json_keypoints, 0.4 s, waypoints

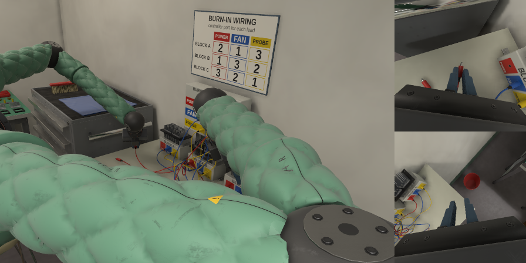R 595 -402 1089, 34 -24 -91, -57 -82 0, 20. L 712 313 858, 30 48 -82, 85 -53 -1, 11. Base. Camera 69 -782 1476, 64 66 -39, 74 -67 6
{"right": {"points": [553.5, -373.7, 1197.9, 606.4, -385.7, 1089.0, 583.4, -419.0, 1089.0]}, "left": {"points": [676.1, 255.1, 957.0, 724.7, 305.0, 858.1, 698.6, 321.3, 858.3]}, "base": [0.0, 0.0, 0.000]}

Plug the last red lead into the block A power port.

{"right": {"points": [553.6, -374.1, 1198.0, 606.5, -386.0, 1089.1, 583.6, -419.3, 1089.1]}, "left": {"points": [691.0, 261.1, 958.5, 752.8, 290.1, 859.3, 741.8, 306.9, 859.4]}, "base": [0.0, -0.1, 0.000]}
